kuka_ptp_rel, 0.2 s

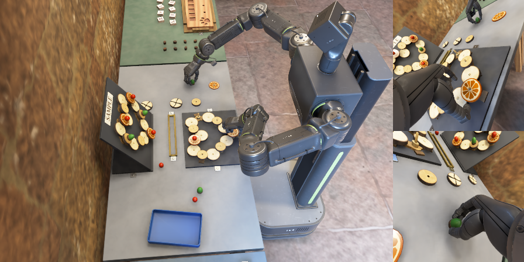R joints 77 73 -103 89 101 -29 -23, 521 -383 18, 0 0 -100, 86 50 0, 19, tips 12 20 105, 20 50 106, 6 52 105, -8 34 55, -18 33 50. L joints 90 23 -117 133 32 -71 97, 364 -14 63, 0 0 -100, -87 49 0, 41, tips 13 -3 98, 13 -77 100, 5 -37 58, -8 -35 51, -18 -34 45. Torso joints 697. Base. Camera 598 868 1259, -5 -60 -80, -100 7 1

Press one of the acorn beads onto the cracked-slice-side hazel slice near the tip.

R: PTP_REL {A1 -0.05, A2 -0.03, A3 0.01, A4 -0.08, A5 0.12, A6 0.02, A7 -0.13}
R: GRIP(1.6)
R: SET_thumb({thumb_x 1.1, thumb_y 9.8, thumb_z -3.1})
R: SET_index({index_x -0.9, index_y -2.2, index_z -0.8})
R: SET_middle({middle_x -1.0, middle_y -3.8, middle_z -2.5})
R: SET_ring({ring_x 0.0, ring_y 0.7, ring_z -2.0})
R: SET_little({little_x 0.7, little_y 0.8, little_z -2.0})
L: PTP_REL {A1 2.94, A2 8.38, A3 -2.49, A4 -0.29, A5 0.60, A6 7.14, A7 -5.86}
L: GRIP(41.7)
L: SET_middle({middle_x 0.0, middle_y 0.5, middle_z 2.1})
L: SET_little({little_x -0.7, little_y -0.3, little_z 2.0})
